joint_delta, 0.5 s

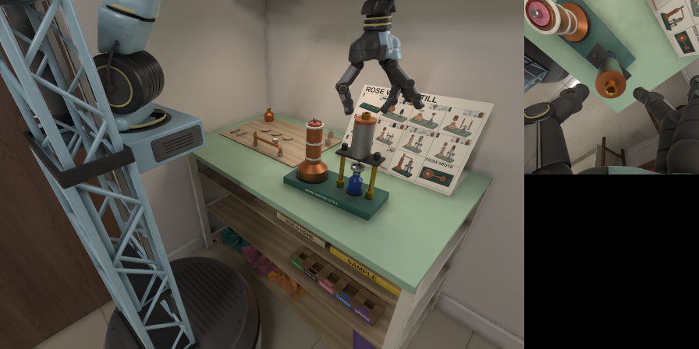R joints 52 21 10 111 -6 47 11, 491 -419 1058, 1 -3 -100, 64 -77 3, 69, tips 0 -47 176, 30 117 164, 0 45 178, -30 116 164. Torso joints 519. Base. Camera -203 -708 1285, 60 61 -52, 69 -73 -5

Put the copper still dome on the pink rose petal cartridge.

R500486500490505524496501t500499500i500507494m500501500r500508493 B500500500
